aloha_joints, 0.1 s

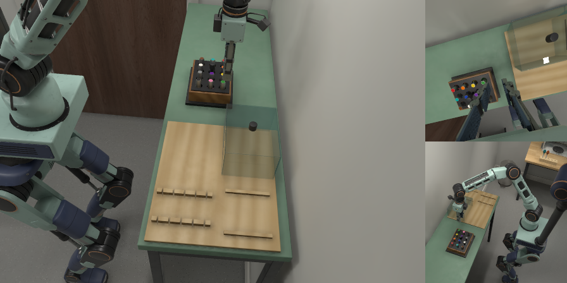R joints 13 35 48 87 -27 70 39, 531 177 171, 0 1 -100, -1 -100 -1, 34. Torso joints 334. Camera 482 -634 779, 2 65 -76, 100 5 7
[0.226, 0.611, 0.835, 1.513, -0.467, 1.220, 0.684, 0.24, 0.334]

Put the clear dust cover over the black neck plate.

[0.316, 0.628, 0.840, 1.484, -0.481, 1.241, 0.591, 0.24, 0.334]
